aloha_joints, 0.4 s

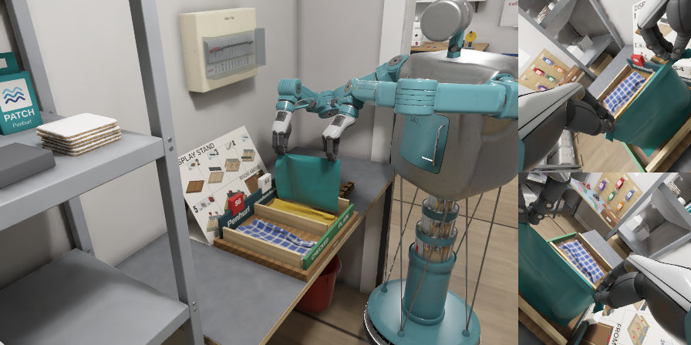R joints 59 34 -37 93 62 -81 -5, 557 -178 237, -1 0 -100, 73 69 0, 0, tips 16 40 125, 21 55 125, 3 48 126. L joints 103 -1 -99 98 66 -102 125, 445 -34 249, 1 0 -100, -88 -47 0, 0, tips 14 -38 126, 21 -49 125, 3 -48 126. Torso joints 352. Base. Camera 1018 993 742, -27 -86 -42, -95 32 -4
[1.801, -0.018, -1.725, 1.703, 1.158, -1.779, 2.181, 0.00, 0.014, -0.038, 0.126, 0.021, -0.049, 0.125, 0.003, -0.048, 0.126, 1.027, 0.590, -0.648, 1.628, 1.081, -1.420, -0.095, 0.00, 0.016, 0.040, 0.125, 0.021, 0.055, 0.125, 0.003, 0.048, 0.126, 0.352, 0.000, 0.000, 0.000]

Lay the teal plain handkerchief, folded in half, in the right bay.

[1.796, 0.011, -1.756, 1.687, 1.138, -1.733, 2.152, 0.00, 0.016, -0.050, 0.122, 0.020, -0.043, 0.123, 0.004, -0.044, 0.124, 1.042, 0.543, -0.670, 1.551, 1.055, -1.388, -0.123, 0.00, 0.015, 0.047, 0.122, 0.020, 0.052, 0.124, 0.004, 0.045, 0.124, 0.353, 0.000, 0.000, 0.000]
